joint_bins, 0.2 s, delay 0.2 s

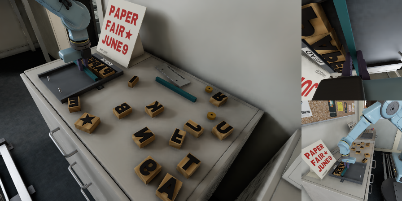R joints -37 48 -20 93 17 49 77, 570 245 38, -1 9 -100, -100 0 1, 11. Torso joints 410. Base. Camera 305 -387 434, 53 52 -67, 71 -70 2

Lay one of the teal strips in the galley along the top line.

128 129 128 128 128 127 128 27 128 128 128 128
